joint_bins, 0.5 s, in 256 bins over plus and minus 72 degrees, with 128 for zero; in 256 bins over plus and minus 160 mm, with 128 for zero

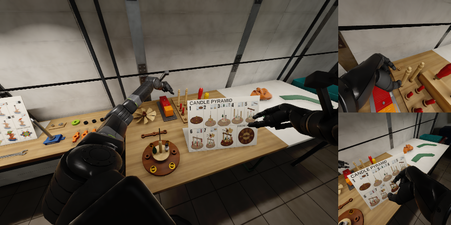R joints 73 22 -50 114 52 -85 89, 462 48 334, 0 64 -77, 100 -1 0, 21, tips 15 21 124, 15 72 126, 6 44 75, -10 40 66, -21 39 59. L joints 48 55 -22 56 59 -46 47, 633 587 171, 54 -40 -74, -62 -79 -2, 22, tips 15 -22 124, 15 -73 125, 6 -44 74, -10 -40 66, -21 -39 59. Torso joints 340. Base. Head 44 39. Camera 61 62 602, 55 54 -64, 70 -72 -1

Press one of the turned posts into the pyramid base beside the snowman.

128 128 128 128 128 128 128 58 128 128 128 128 128 128 128 128 128 128 128 128 128 128 128 130 122 126 125 113 130 146 57 128 128 128 128 128 128 128 128 128 128 128 128 128 128 128 128 128 128 128 128 128
